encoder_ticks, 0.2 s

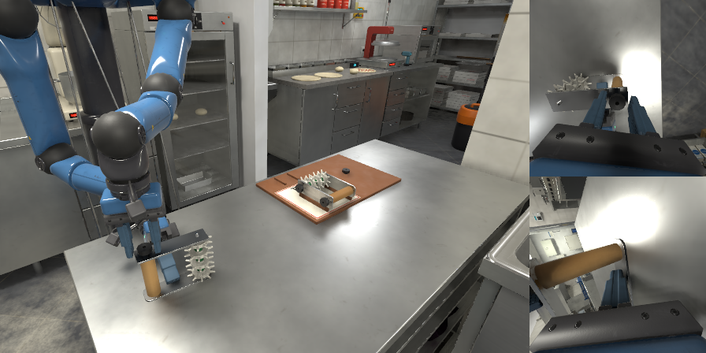R joints -20 -5 96 -39 -44 -43, 573 -140 18, 84 -16 -52, -51 10 -86, 0. L joints -39 55 41 0 -96 -168, 573 -185 125, 0 0 -100, -45 -89 0, 39. Torso joints 723. Base. Camera 1069 -338 509, -65 62 -45, 69 72 1
1823,1996,3138,1606,1552,1562,0,1604,2673,2518,2047,952,136,39,723,0,0,2048

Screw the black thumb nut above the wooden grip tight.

1827,2003,3120,1621,1552,1553,0,1606,2681,2500,2047,960,135,40,722,0,0,2048
